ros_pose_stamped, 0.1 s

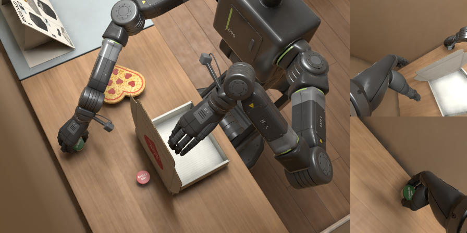R 669 -90 32, 0 0 -100, 98 20 0, 36, tips 15 20 124, 21 70 126, 4 71 125, -12 65 122, -28 87 109. L 434 198 437, 0 0 -100, -100 0 0, 96, tips 15 12 123, 21 -106 124, 4 -106 125, -13 -107 122, -28 -104 102. Base. Camera 767 481 1464, -29 -30 -91, -82 57 7
right_pose: {position: {x: 0.6689, y: -0.0903, z: 0.0318}, orientation: {x: 0.633, y: 0.774, z: 0.001, w: 0.001}}
right_gripper: {position: 0.0356}
right_thumb: {thumb_x: 0.0151, thumb_y: 0.0202, thumb_z: 0.1241}
right_index: {index_x: 0.0207, index_y: 0.0703, index_z: 0.1257}
right_middle: {middle_x: 0.0038, middle_y: 0.0714, middle_z: 0.1253}
right_ring: {ring_x: -0.0122, ring_y: 0.0646, ring_z: 0.1217}
right_little: {little_x: -0.0276, little_y: 0.0868, little_z: 0.1091}
left_pose: {position: {x: 0.4340, y: 0.1984, z: 0.4370}, orientation: {x: 0.707, y: -0.707, z: 0.000, w: 0.001}}
left_gripper: {position: 0.0960}
left_thumb: {thumb_x: 0.0151, thumb_y: 0.0120, thumb_z: 0.1231}
left_index: {index_x: 0.0211, index_y: -0.1057, index_z: 0.1242}
left_middle: {middle_x: 0.0040, middle_y: -0.1062, middle_z: 0.1253}
left_ring: {ring_x: -0.0125, ring_y: -0.1069, ring_z: 0.1215}
left_little: {little_x: -0.0281, little_y: -0.1044, little_z: 0.1022}
base: {forward: 0.0000, left: 0.0000, turn_left: 0.000}

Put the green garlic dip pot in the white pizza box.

right_pose: {position: {x: 0.6637, y: -0.0952, z: 0.0775}, orientation: {x: 0.633, y: 0.774, z: 0.001, w: 0.001}}
right_gripper: {position: 0.0203}
right_thumb: {thumb_x: 0.0156, thumb_y: 0.0340, thumb_z: 0.1219}
right_index: {index_x: 0.0203, index_y: 0.0608, index_z: 0.1237}
right_middle: {middle_x: 0.0040, middle_y: 0.0661, middle_z: 0.1240}
right_ring: {ring_x: -0.0122, ring_y: 0.0645, ring_z: 0.1217}
right_little: {little_x: -0.0277, little_y: 0.0858, little_z: 0.1091}
left_pose: {position: {x: 0.4337, y: 0.1982, z: 0.4373}, orientation: {x: 0.707, y: -0.707, z: -0.001, w: 0.001}}
